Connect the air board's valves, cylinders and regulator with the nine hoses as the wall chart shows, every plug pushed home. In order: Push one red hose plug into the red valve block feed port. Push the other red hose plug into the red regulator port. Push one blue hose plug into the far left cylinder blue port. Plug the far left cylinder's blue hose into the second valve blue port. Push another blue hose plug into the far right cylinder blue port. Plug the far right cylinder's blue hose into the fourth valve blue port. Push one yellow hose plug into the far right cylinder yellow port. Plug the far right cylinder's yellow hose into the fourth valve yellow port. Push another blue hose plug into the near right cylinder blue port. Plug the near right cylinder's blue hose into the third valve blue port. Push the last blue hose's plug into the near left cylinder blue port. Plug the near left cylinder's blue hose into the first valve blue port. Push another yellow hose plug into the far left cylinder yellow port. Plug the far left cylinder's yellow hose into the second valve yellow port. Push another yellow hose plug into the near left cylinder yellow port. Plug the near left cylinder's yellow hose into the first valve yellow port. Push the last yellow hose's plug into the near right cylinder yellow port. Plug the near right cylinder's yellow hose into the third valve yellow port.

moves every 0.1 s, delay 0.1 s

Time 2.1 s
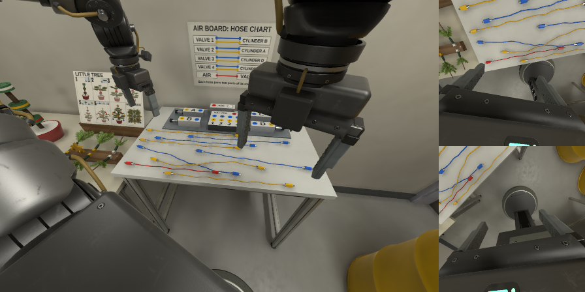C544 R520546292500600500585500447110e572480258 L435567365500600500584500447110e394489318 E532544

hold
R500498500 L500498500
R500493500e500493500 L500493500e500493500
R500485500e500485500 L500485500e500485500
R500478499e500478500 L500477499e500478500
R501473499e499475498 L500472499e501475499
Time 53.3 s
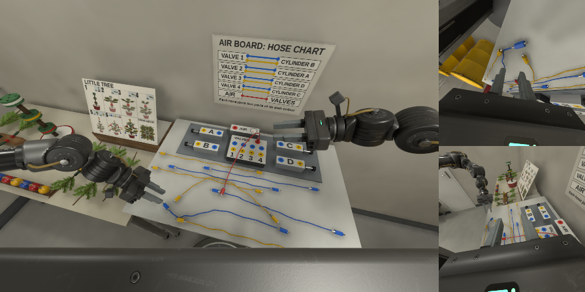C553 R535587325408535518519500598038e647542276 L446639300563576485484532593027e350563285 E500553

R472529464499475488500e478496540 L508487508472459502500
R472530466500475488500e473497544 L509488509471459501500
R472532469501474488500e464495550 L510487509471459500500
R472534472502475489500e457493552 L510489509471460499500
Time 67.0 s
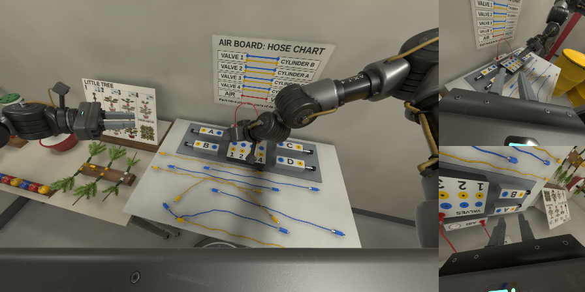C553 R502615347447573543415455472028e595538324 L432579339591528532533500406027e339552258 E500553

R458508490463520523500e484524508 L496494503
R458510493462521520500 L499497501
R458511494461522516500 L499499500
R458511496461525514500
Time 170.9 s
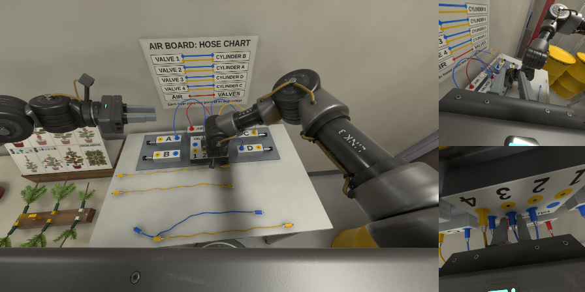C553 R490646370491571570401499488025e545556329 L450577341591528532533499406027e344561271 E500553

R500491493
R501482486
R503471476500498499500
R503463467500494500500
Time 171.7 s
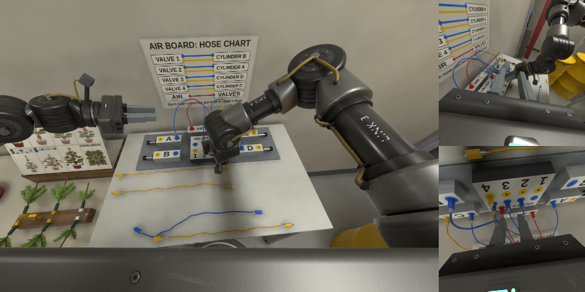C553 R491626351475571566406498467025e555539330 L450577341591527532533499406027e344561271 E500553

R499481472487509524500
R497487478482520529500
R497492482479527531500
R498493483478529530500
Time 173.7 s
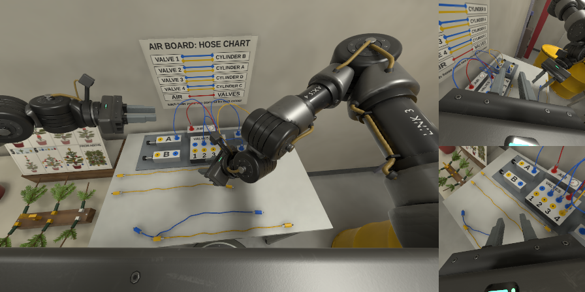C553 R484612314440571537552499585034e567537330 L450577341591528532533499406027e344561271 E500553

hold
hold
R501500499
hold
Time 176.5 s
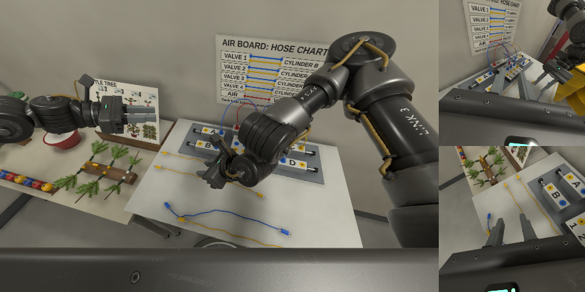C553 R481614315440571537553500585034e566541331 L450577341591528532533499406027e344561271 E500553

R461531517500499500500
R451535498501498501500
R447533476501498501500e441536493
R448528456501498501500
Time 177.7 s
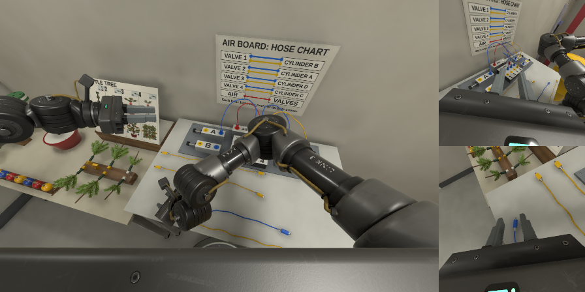C553 R447640296439571536551500586034e532583320 L450577341591528532533499406027e344561271 E500553

hold
hold
hold
R499509500500499500500
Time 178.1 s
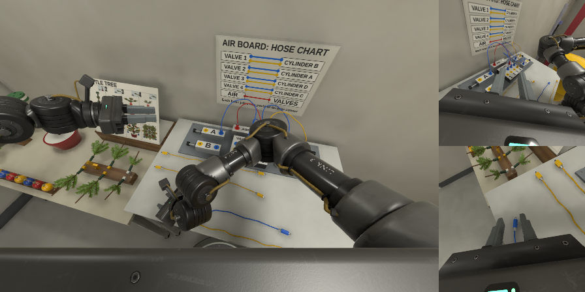C553 R447640296439570536551500586034e532584320 L450577341591528532533499406027e344561271 E500553

R497518502
R495528503500499500500
R494530504e507508499
R495531503500499500500e503504500
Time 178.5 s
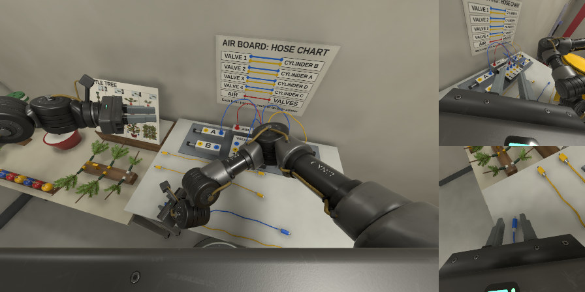C553 R445649297439571535550500587034e536588319 L450577341591528532533499406027e344561271 E500553

R496528503
R498523501
R499517500e504510497
R500511500e507511497
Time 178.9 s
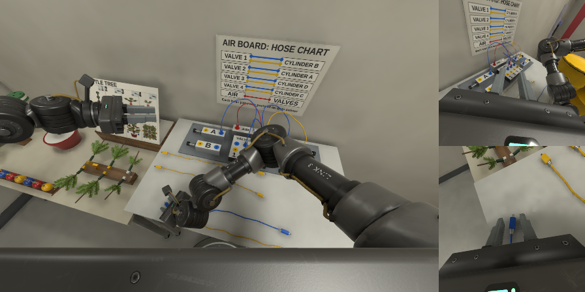C553 R444659298439571535549500587034e536590318 L450577341591528532533499406027e344561271 E500553

R500506500e507511497
Re505506499
R500501499500500500467
hold
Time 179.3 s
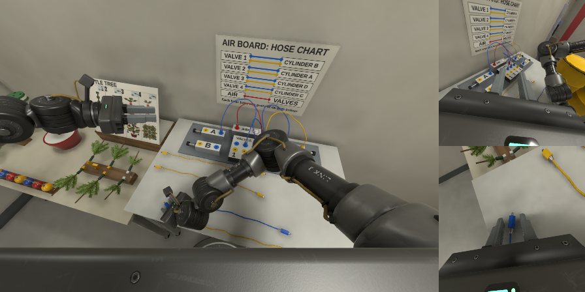C553 R444660298438571535549500587034e538593317 L450577341591528532533499406027e344561271 E500553

hold
hold
hold
hold
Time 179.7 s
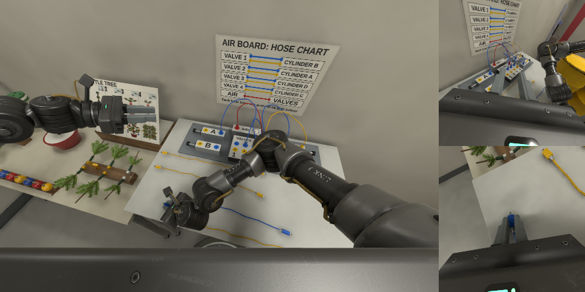C553 R444660298438571535549500587012e538593317 L450577341591528532533499406027e344561271 E500553

hold
hold
R500500500
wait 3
R500500500500500500515
hold
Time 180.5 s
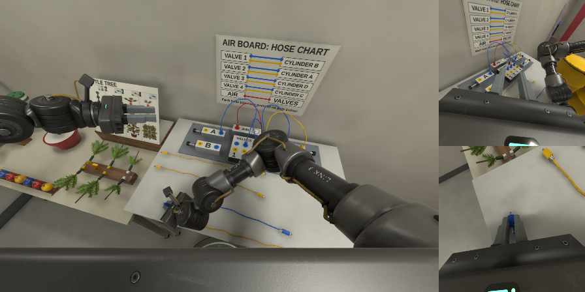C553 R444660298438571535549500587012e538593317 L450577341591528532533499406027e344561271 E500553

hold
hold
hold
hold
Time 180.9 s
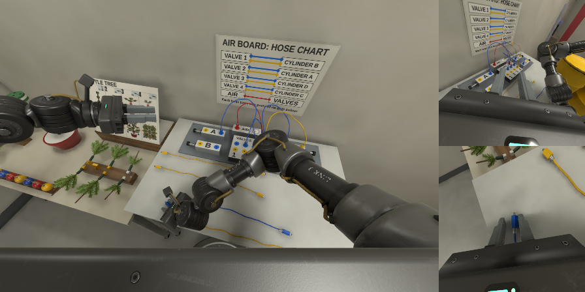C553 R444660298439571535549500587027e538593317 L450577341591528532533499406027e344561271 E500553

R500498500
R501493500
R501490501
hold
hold
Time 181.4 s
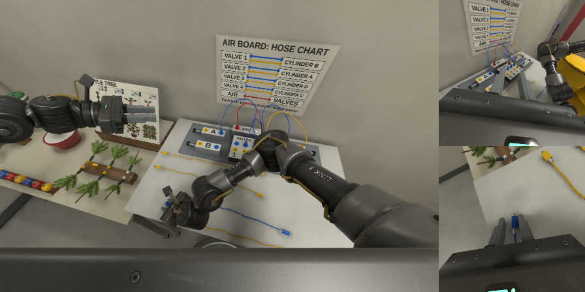C553 R444657298438571535549500587027e539593318 L450577341591528532533499406027e344561271 E500553

R500500500
hold
R500499500500500500503
R500492500
R500482499
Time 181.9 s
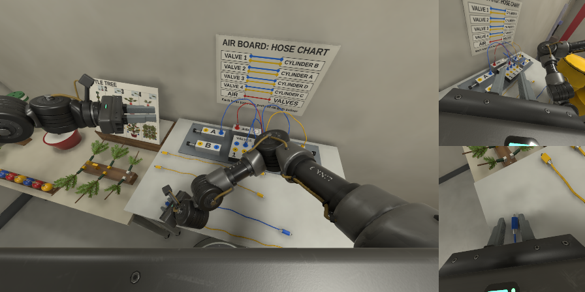C553 R444656298439571535549500587030e539593318 L450577341591528532533499406027e344561271 E500553

R500469499500502500500e495498500
R500460500500504500500e487500496
R501459500500506500500e476494495
R503465499500507500500e466484496
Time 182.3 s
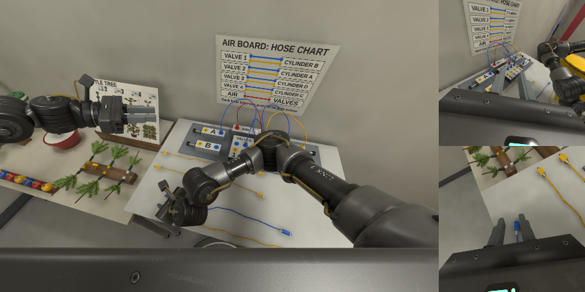C553 R444643298440571537553501585030e535592317 L450577341591528532533499406027e344561271 E500553

R504470498500507500500e459466499
R504477498501507500500e455444504
R504493498501505499500e466449503
R504509498e484476500
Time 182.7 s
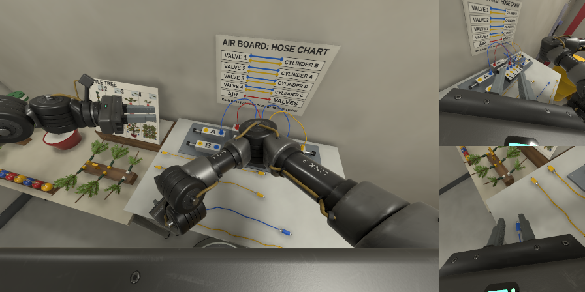C553 R446634297442570542559500581030e521576318 L450577341591528532533499406027e344561271 E500553

R503516499e501506498
R501514500e508518498
R500510501
R499506500
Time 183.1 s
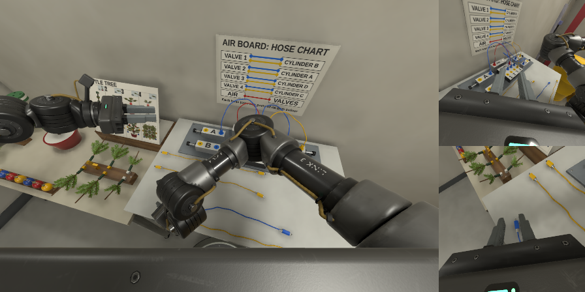C553 R446640297443571542560500580030e522580317 L450577341591528532533499406027e343561271 E500553

R500503500500500500500
hold
hold
R500501500
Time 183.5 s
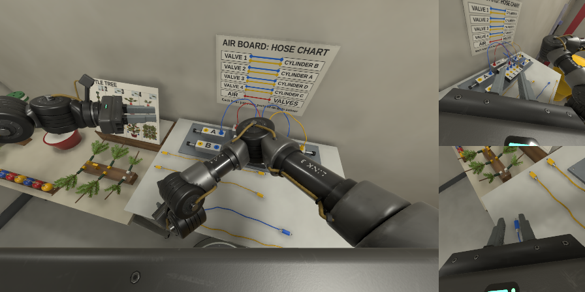C553 R446640297443571542560500580030e523580317 L450577341591528532533499406027e344561271 E500553

R499508501500498500500e514514501
R499517502500496500500e527523503
R499526503500494500500e532517508
R499531503500492501500e527502510
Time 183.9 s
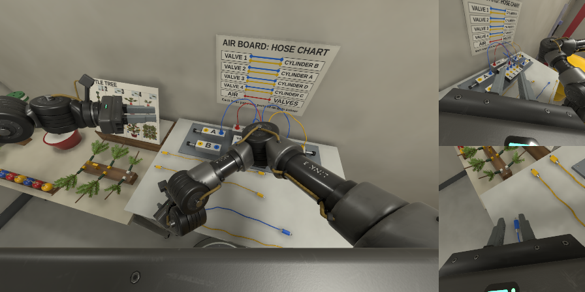C553 R445646298442571540556500583030e530586318 L450577341591528532533499406027e344561271 E500553

R499530504500493501500e521501507
R499527503e516509502
R499522501e511515497
R500517500e508513497
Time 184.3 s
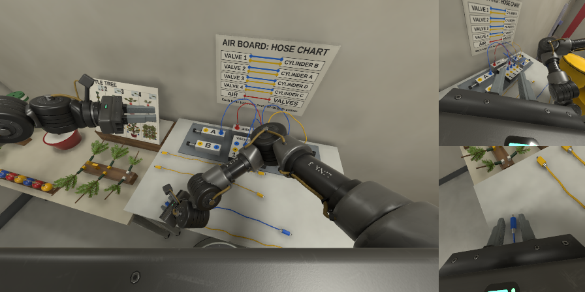C553 R445657299439571537552500586030e536589319 L450577341591528532533499406027e344561271 E500553

R500510500e507511497
R500505501e507508498
R500502500e505505499
R500501499500499500470e502502500
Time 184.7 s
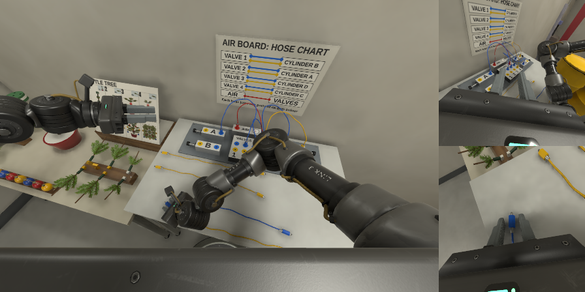C553 R445660299439570536551500586030e538593317 L450577341591528532533499406027e344561271 E500553

R500501499
hold
hold
hold
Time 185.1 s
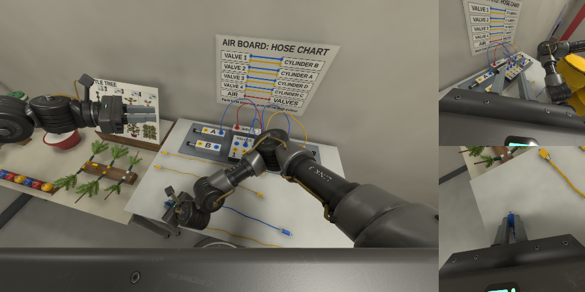C553 R445660299439570536551500586012e538593318 L450577341591528532533499406027e344561271 E500553

hold
R500501500500500500515
hold
hold
hold
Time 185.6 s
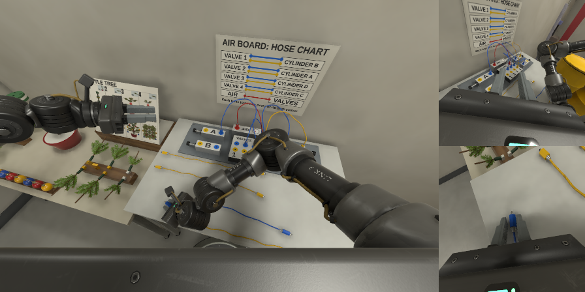C553 R445660299439570536551500586027e538593318 L450577341591528532533499406027e344561271 E500553

hold
hold
R500498501
R500492501
R500490500
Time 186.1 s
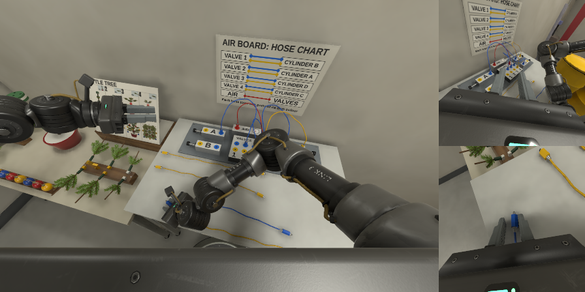C553 R445659299439570536551500586027e539593318 L450577341591528532533499406027e344561271 E500553

R501493500
hold
hold
hold
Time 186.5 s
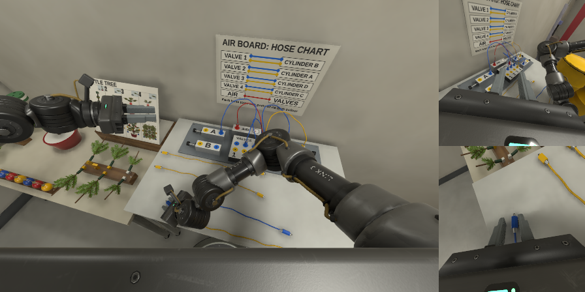C553 R445657299439570536551500586027e539593318 L450577341591528532533499406027e344561271 E500553

R500490500
R500480499e500499500
R500468499499503500500e495503497
R501463500500506500500e486508491
R501463500500508500500e475510486
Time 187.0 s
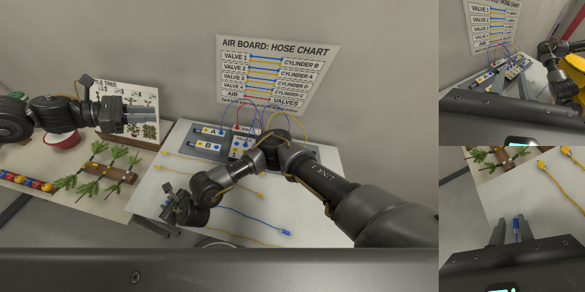C553 R445649298439571537552501585027e537594317 L450577341591528532533499406027e344561271 E500553

R502470500500508500500e466500486
R503484499500507500500e467486493
R504495498501506500500e472477500
R504503498e482479503
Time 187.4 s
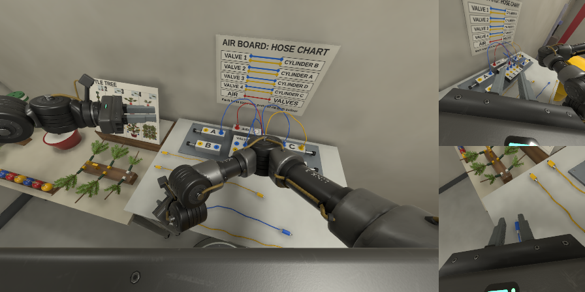C553 R446639298443570542560501580027e527591315 L450577341591528532533499406027e344561271 E500553

R503504498e490486502
R501504499e496493501
Re498497500
hold
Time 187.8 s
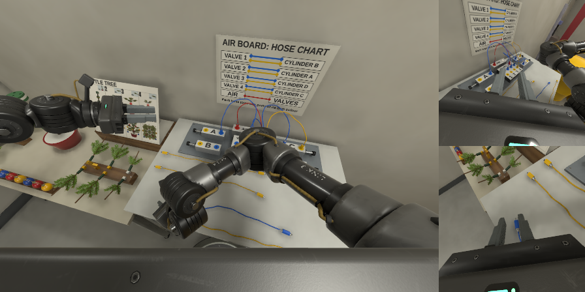C553 R447640297444570544562500579027e524587315 L450577341591528532533499406027e344561271 E500553

hold
hold
R500508501
R500517502
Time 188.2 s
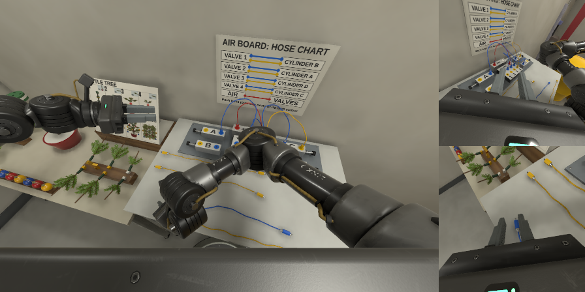C553 R447641298444570544561500579027e525587315 L450577341591528532533499406027e344561271 E500553

R500527504499500499500e525519501
R499531504e523513503
R499531504e515503504
R499527503500499500500e509498505
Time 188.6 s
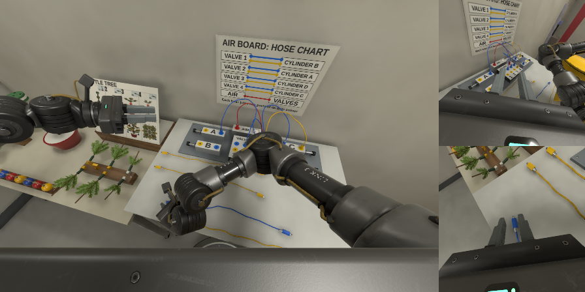C553 R446652299445571543562500579027e532592316 L450577341591528532533499406027e343561271 E500553

R499521502e506500502
R500516501e506503501
R500511500e505504500
R500506500e505505499
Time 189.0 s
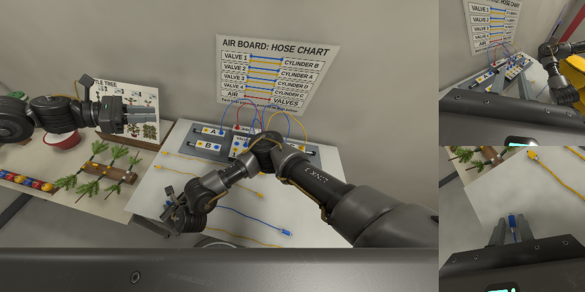C553 R446659300444571543561500579027e534593316 L450577341591528532533499406027e344561271 E500553

Re505506499
R501501500500500500473e505507499
Re504505499
R500500500
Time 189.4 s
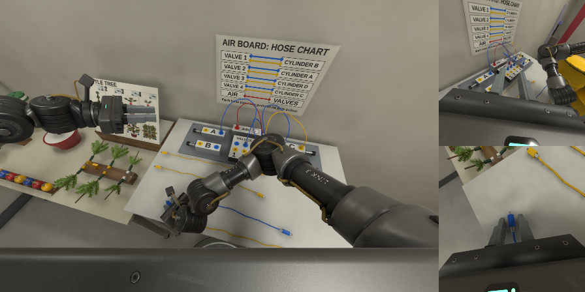C553 R446660300444571543561500579025e536595315 L450577341591528532533499406027e344561271 E500553

hold
hold
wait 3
R499489500
R496476501501499500500
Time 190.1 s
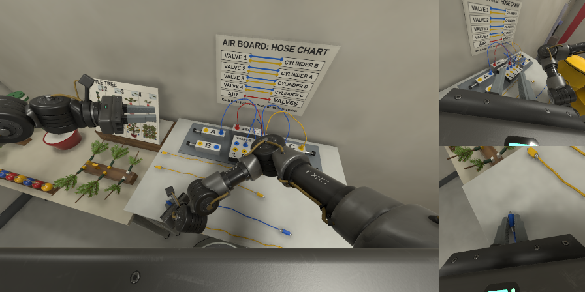C553 R446660300444571543561500579013e536596315 L450577341591528532533499406027e344561271 E500553

R491460503504495497500e494510492
R486452507509489494500e480501491
R479455513517480488500
R479468518523472483500
